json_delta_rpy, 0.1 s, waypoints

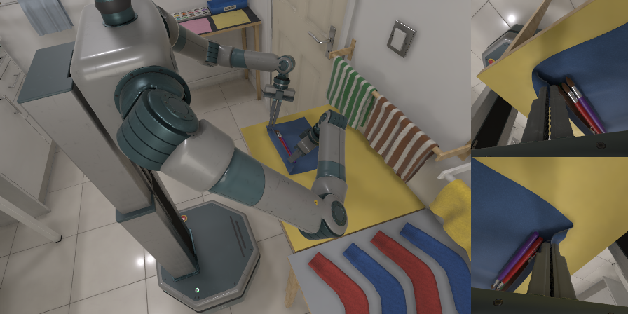R 472 -2 807, -33 30 -90, -88 -44 17, 2. L 475 217 808, -34 -29 -90, 87 -45 -18, 4. Base. Camera 132 -585 1641, 12 63 -77, 95 -30 -9

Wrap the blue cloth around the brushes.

{"right": {"position": {"x": 13.1, "y": -1.8, "z": -5.2}, "rotation": {"roll": -0.8, "pitch": 3.5, "yaw": -8.0}, "grip": 0.00}, "left": {"position": {"x": 13.0, "y": 1.1, "z": -4.3}, "rotation": {"roll": 0.7, "pitch": 3.0, "yaw": 8.0}, "grip": 0.00}, "base": {"forward": 0.0, "left": 0.2, "turn_left": 0.0}}
